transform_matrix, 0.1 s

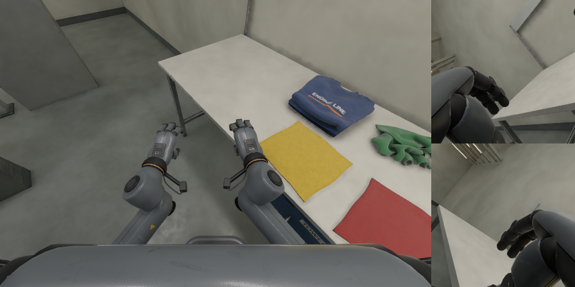R 468 -70 946, 66 10 -74, 73 13 67, 50, tips 17 13 124, 27 80 124, 6 80 124, -16 80 121. L 457 132 942, 67 -9 -74, -74 9 -67, 51, tips 16 -13 123, 27 -80 124, 6 -81 124, -16 -80 121. Base. Head 0 55. Camera 124 1 1401, 57 0 -82, 0 -100 0
right matrix: -0.165 0.729 0.665 0.468 0.986 0.130 0.103 -0.070 -0.011 0.672 -0.740 0.946; gripper: 0.050; thumb: 0.017 0.013 0.124; index: 0.027 0.080 0.124; middle: 0.006 0.080 0.124; ring: -0.016 0.080 0.121
left matrix: -0.125 -0.736 0.665 0.457 -0.992 0.087 -0.089 0.132 0.008 -0.671 -0.741 0.942; gripper: 0.051; thumb: 0.016 -0.013 0.123; index: 0.027 -0.080 0.124; middle: 0.006 -0.081 0.124; ring: -0.016 -0.080 0.121
base: 0.000 0.000 0.000
head: 0.000 0.959

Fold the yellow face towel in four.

right matrix: -0.165 0.728 0.665 0.466 0.986 0.130 0.104 -0.071 -0.011 0.673 -0.739 0.946; thumb: 0.017 0.014 0.124; index: 0.027 0.079 0.124; middle: 0.006 0.081 0.124; ring: -0.016 0.079 0.121
left matrix: -0.125 -0.736 0.666 0.456 -0.992 0.088 -0.089 0.131 0.007 -0.672 -0.741 0.943; thumb: 0.017 -0.012 0.123; index: 0.026 -0.081 0.124
base: -0.002 0.000 -0.053
